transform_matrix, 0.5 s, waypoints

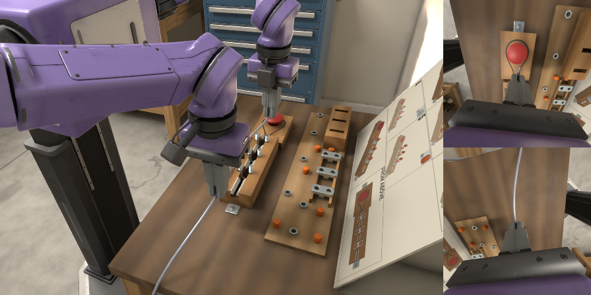R 432 -164 84, 0 0 -100, -100 -3 0, 4. L 437 103 84, 0 0 -100, 100 -7 0, 4. Base. Camera 623 -520 472, -36 71 -60, 91 42 -5
right matrix: 0.033 -0.999 -0.002 0.432 -0.999 -0.033 0.003 -0.164 -0.003 0.002 -1.000 0.084; gripper: 0.004
left matrix: 0.074 0.997 -0.002 0.437 0.997 -0.074 -0.002 0.103 -0.003 -0.002 -1.000 0.084; gripper: 0.004
base: 0.000 0.000 0.000

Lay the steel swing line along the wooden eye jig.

right matrix: 0.039 -0.999 -0.001 0.444 -0.999 -0.039 0.003 -0.175 -0.003 0.001 -1.000 0.084; gripper: 0.000
left matrix: -0.036 0.999 0.001 0.433 0.999 0.036 -0.001 0.098 -0.001 0.000 -1.000 0.085; gripper: 0.000
